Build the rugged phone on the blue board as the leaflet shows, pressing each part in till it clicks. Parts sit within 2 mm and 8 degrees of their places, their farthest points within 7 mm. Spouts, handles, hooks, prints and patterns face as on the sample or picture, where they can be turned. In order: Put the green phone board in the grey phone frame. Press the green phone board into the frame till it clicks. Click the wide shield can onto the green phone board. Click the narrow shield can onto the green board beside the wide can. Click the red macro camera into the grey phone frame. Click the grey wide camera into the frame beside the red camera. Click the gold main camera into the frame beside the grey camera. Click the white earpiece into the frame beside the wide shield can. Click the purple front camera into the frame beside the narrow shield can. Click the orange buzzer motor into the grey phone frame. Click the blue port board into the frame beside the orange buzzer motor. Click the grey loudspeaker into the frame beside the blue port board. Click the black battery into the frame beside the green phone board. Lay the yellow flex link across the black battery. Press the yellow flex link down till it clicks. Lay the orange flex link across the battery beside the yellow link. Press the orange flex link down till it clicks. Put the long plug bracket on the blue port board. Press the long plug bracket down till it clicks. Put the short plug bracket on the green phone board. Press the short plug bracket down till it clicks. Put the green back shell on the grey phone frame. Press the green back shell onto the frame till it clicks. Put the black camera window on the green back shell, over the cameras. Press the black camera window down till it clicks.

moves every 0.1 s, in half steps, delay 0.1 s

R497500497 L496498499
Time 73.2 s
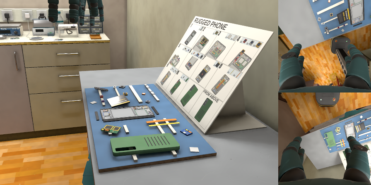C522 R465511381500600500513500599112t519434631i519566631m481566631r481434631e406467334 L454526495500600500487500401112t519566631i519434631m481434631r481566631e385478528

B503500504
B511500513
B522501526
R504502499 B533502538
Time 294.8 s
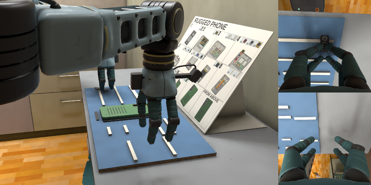C522 R505568369500600500524500403049t518467631i519533631m481533632r481467631e459513308 L465588491500600501474499596004t519510631i519489632m481491631r481510631e404533537

Lt500499500i500501500m500505500r500495500
L498500499t500497499i500505498m500503499r500497499
Lt500492496i500512494m500508495r500492495
Lt500488494i500518491m500514492r500486492
Lt500487493i500520490m500516491r500484491
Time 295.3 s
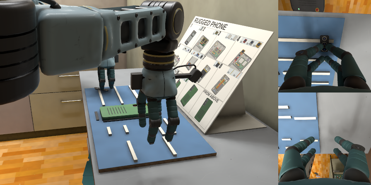C522 R505568369500600500524500403049t518467631i519533631m481533632r481467631e459513308 L465588491500600501474499596004t519509632i519489632m481494630r481506630e404533537

Lm500515492r500485492
hold
hold
L498490499
L498480499
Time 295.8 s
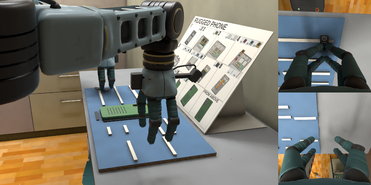C522 R505568369500600500524500403049t518467631i519533631m481533632r481467631e459513308 L465588491500600501474499596004t519509631i519489632m481495630r481506630e404533537

L504468493499500497500
L514464483
L530470465502502494500
L547482445503502490500
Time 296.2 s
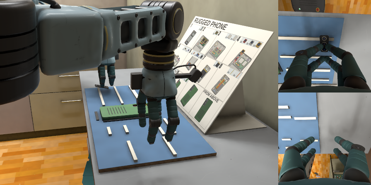C522 R505568369500600500524500403049t518467631i519533631m481533632r481467631e459513308 L467584490501600500474500596004t519509631i519489632m481495630r481506630e407533537

L566492424504502487500
L580496406504502482500
L589498398504500480500
L593498393504500480500
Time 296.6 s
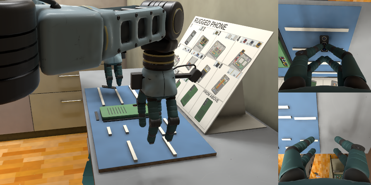C522 R505568369500600500524500403049t518467631i519533631m481533632r481467631e459513308 L475583481506600502475499597004t519509631i519489632m481495630r481506630e416537531

L593498391504502480500
L591498392504502480500
L584498401504502480500
L574498412504502482500
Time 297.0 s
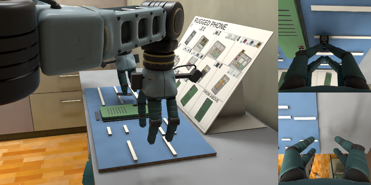C522 R505568369500600500524500403049t518467631i519533631m481533632r481467631e459513308 L491582464516599505475499597004t519509631i519489632m481495630r481506630e431541517

L557500434502502486500
L540498454502500488500
L520500475501500492500
hold
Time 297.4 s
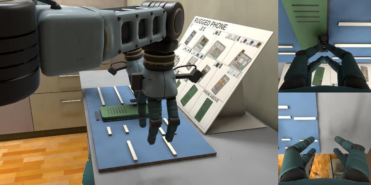C522 R505568369500600500524500403049t518467631i519533631m481533632r481467631e459513308 L501582452523597507476499597004t519509631i519489632m481495630r481506630e440541506

hold
hold
R497498501
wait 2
L497498501
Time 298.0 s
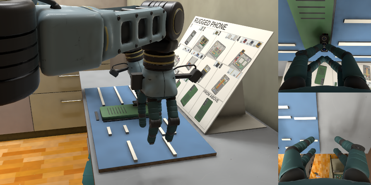C522 R505568369500600500524500403049t518467631i519533631m481533632r481467631e459513308 L503582450525597507476500597004t519509631i519489632m481495630r481506630e440541505

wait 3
L497504503
L496508505
L496510505
L497510503
L497510501
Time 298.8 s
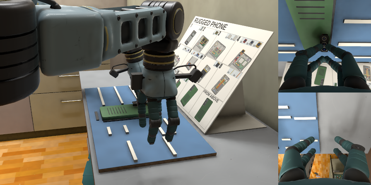C522 R505568369500600500524500403049t518467631i519533631m481533632r481467631e459513308 L502583451525597506476500597004t519509631i519489632m481495630r481506630e440542505

L497510501
hold
Li500520490
Lt500491496i500515493m500509495r500491495
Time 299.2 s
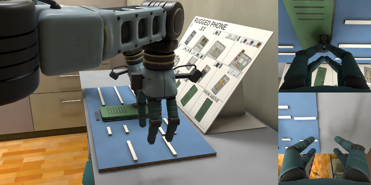C522 R505568369500600500524500403049t518467631i519533631m481533632r481467631e459513308 L502585451525597506476500597004t519509631i519489632m481495630r481506630e440542505

Lt500498499i500505497m500500499r500500499
Lt500503500i500499499m500493501r500507501
Lt500504500i500498499m500493501r500507501
Lt500505500i500497500
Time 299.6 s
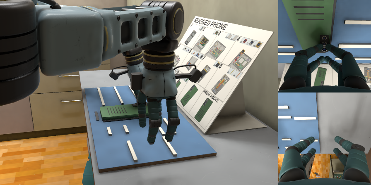C522 R505568369500600500524500403049t518467631i519533631m481533632r481467631e459513308 L502585451525597506476500597005t519510631i519489631m481492630r481508630e440542505

Lt500502500
Li500499500
hold
L497496501
L497494501
L497492501
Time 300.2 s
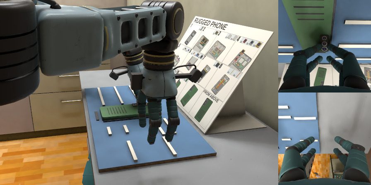C522 R505568369500600500524500403049t518467631i519533631m481533632r481467631e459513308 L502585451525597507476500597011t519513631i519487631m481487631r481513631e440542505

hold
hold
hold
Lt500495500i500505500m500505500r500496500
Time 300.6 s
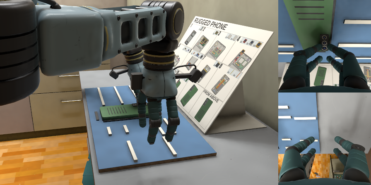C522 R505568369500600500524500403049t518467631i519533631m481533632r481467631e459513308 L502584451525597507476500597011t519513631i519487631m481487631r481513631e440542505

hold
Lt500495500i500505500r500496500
Lt500495500i500505500m500505500r500496500
Lt500495500i500505500m500505500r500496500
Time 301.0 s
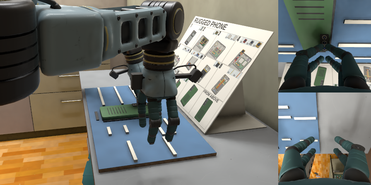C522 R505568369500600500524500403049t518467631i519533631m481533632r481467631e459513308 L502584451525597507476500597000t519508631i519491631m481492631r481509631e440542505

Lr500496500
L497500501t500497498i500505498m500504498r500496498
L497504501t500495498i500507497m500506498r500494498
L497506501m500506497
L497508501r500494498
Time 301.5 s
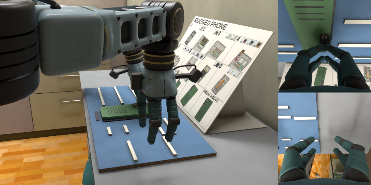C522 R505568369500600500524500403049t518467631i519533631m481533632r481467631e459513308 L502584451525597506476500597000t519506631i519493632m481494631r481507631e440542505

L497510501t500494497i500509496m500508496r500492496
L497512501t500490495i500516492m500514493r500485493
L497514501t500487494i500519490m500518491r500482491
L497516503r500482491
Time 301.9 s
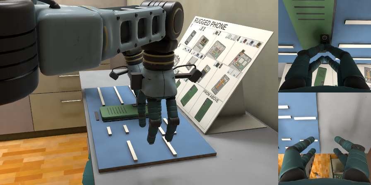C522 R505568369500600500524500403049t518467631i519533631m481533632r481467631e459513308 L503585450525597506476500597000t519505631i519494631m481495631r481506631e440542505

L497518503t500488494
hold
Lm500517490
hold
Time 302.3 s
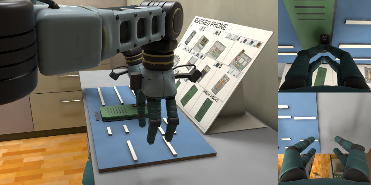C522 R505568369500600500524500403049t518467631i519533631m481533632r481467631e459513308 L503585450525597506476500597000t519505631i519494631m481495631r481506631e440542505

hold
L497506503
L497496503
L497488503
L497482503
L491480508
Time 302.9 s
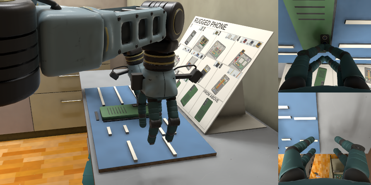C522 R505568369500600500524500403049t518467631i519533631m481533632r481467631e459513308 L503585450525597506476500597000t519505631i519494631m481495631r481506631e440542505

L481480515t500489495m500517491r500483491e496490520
L467476532t500499498i500507496m500505496r500494496
L451468548t500518501i500485500m500484500r500515500
L435458566t500527501i500470500m500469500r500530500
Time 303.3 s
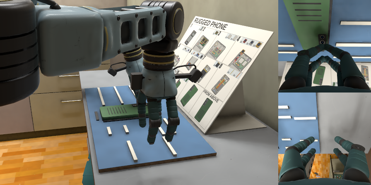C522 R505568369500600500524500403049t518467631i519533631m481533632r481467631e459513308 L500582452525597506476500597000t519505631i519494631m481495631r481506631e439541508

L421450578t500527501i500469501m500469501r500530501
L415446584t500518499
L411446589499498502500t500509499
L409444589
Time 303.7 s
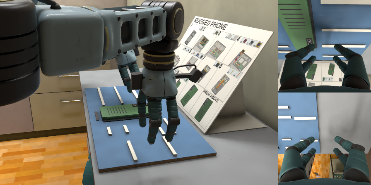C522 R505568369500600500524500403049t518467631i519533631m481533632r481467631e459513308 L490575463526596506476500597052t519534632i519466632m481466631r481534631e431539519

L410446587
L416448580
L427454571
L443466555
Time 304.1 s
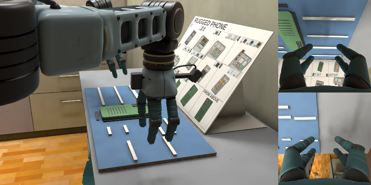C522 R505568369500600500524500403049t518467631i519533631m481533632r481467631e459513308 L476566477526596506475501597059t519538631i519462631m481462631r481537631e417534532

L461476538
L476486522
hold
hold
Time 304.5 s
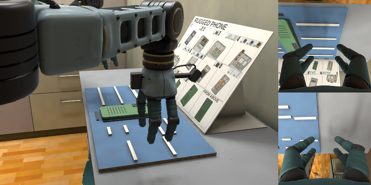C522 R505568369500600500524500403049t518467631i519533631m481533632r481467631e459513308 L469561484526597506475501597059t519538631i519462631m481462631r481538631e409529538

hold
hold
hold
hold
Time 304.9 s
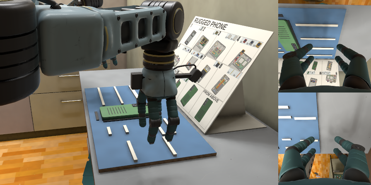C522 R505568369500600500524500403049t518467631i519533631m481533632r481467631e459513308 L469561484525597506475500597059t519538631i519462631m481462631r481538631e408528538

hold
hold
hold
hold
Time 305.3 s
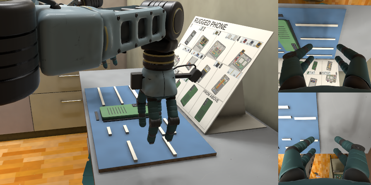C522 R505568369500600500524500403049t518467631i519533631m481533632r481467631e459513308 L469561484525597506475500597059t519538631i519462631m481462631r481538631e408528538

done
